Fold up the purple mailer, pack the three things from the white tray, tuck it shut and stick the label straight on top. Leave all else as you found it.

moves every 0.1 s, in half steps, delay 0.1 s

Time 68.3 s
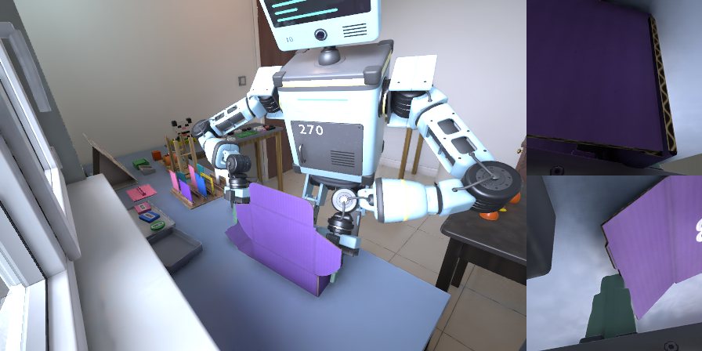C524 R465630436492593464569480431000e429563518 L534633369470584455577493437015e622572373

R558530448479484468500e508518488
R559534444485482470500e508526472 L497532497
R551516454493478475500
R539478461497480486500 L499530496
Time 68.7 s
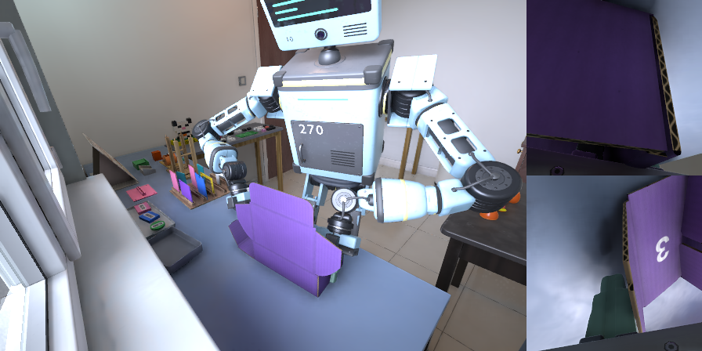C524 R475635428516586452569456443000e430565518 L534633369471584455577493437015e622572373

R532446468498486498518
R539436463492492512500
R544442460483498524540
R546450455476500530532
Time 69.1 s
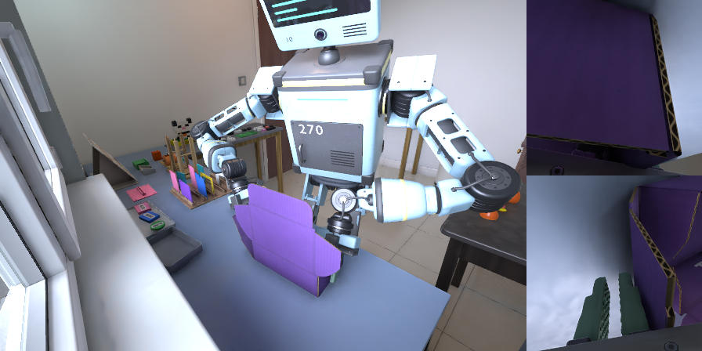C524 R482626421523585452573452451016e429564511 L534633369471584454578493437015e622572373

R535454455471502527500
R520470471481500516500e511514475
R506488489
R501498494498500500500
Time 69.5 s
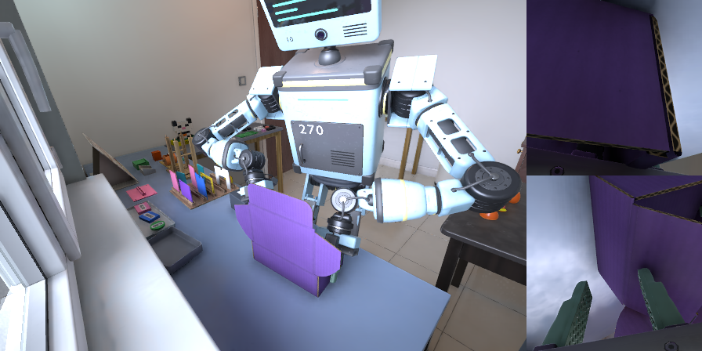C524 R489617414509579439581459459047e432570503 L534633369471584454578493437015e622572373

hold
hold
R517494482498500500510
R534488466496500501511
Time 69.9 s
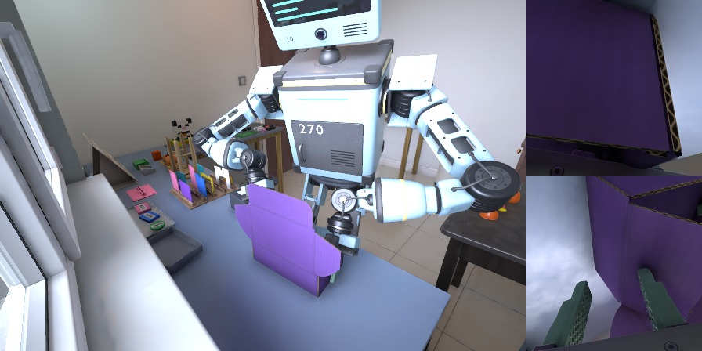C524 R490616413508578438582459459047e432570503 L534633369471584454578493437015e622572373

R537506461499502504500
R527530465502506510497
R514536479507508513500
R502532489511512514500
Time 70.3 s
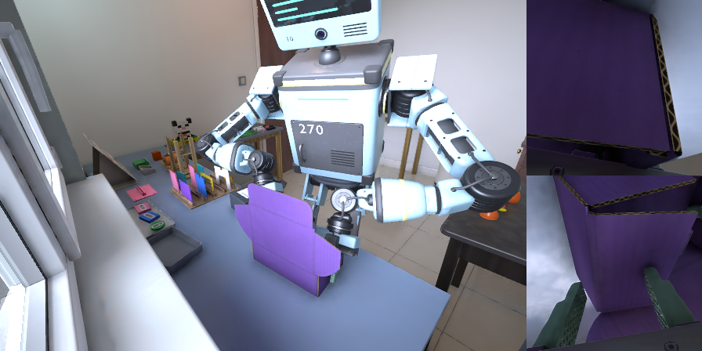C524 R496617407504578437582462458056e438575493 L534633369471584454578493437015e622572373

R496528493512512516500e522512460
R494528493512512518486e522512458
R489534496515516521500e528514459
R490544494515518523491
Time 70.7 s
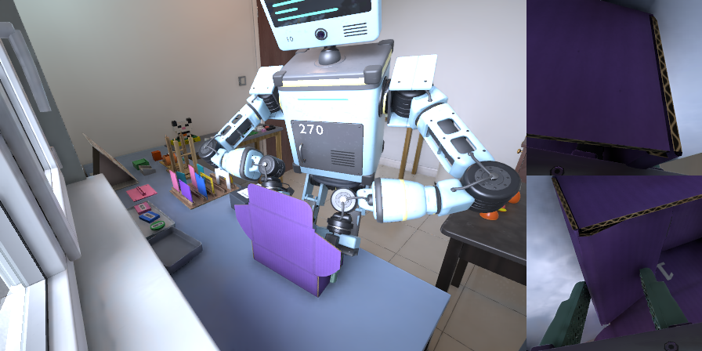C524 R496623406489582444582476448044e442578485 L534633369471584454578493438015e622572373

R488552492516520527500
R490556494514518526491
R487540499508512517500
R492522500503502503472
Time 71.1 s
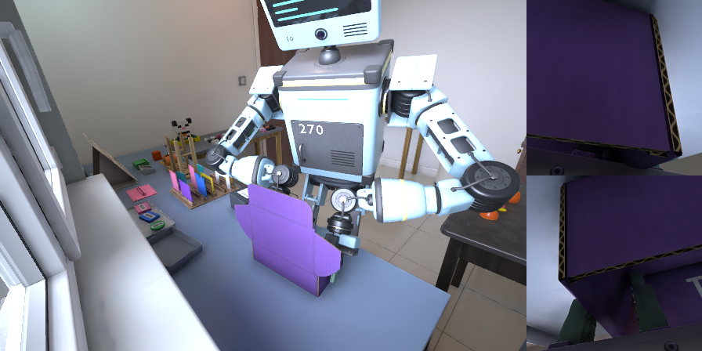C524 R494631406465583457576498436028e451583476 L534633369471584454578493438015e622572373

R486510503
R485506505
R485504505
R487502505
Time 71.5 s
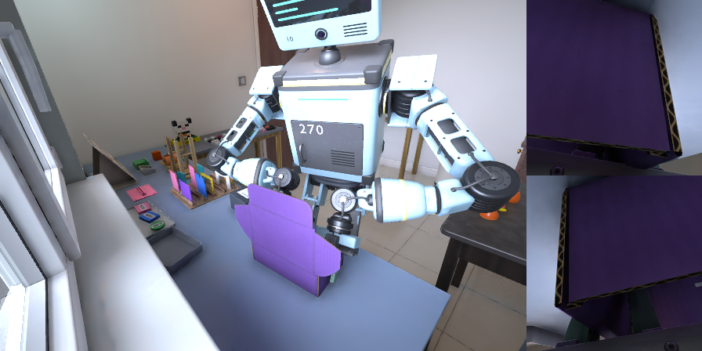C524 R493632407465583456576498435022e451583477 L534633369471584454578493438015e622572373

hold
hold
hold
hold
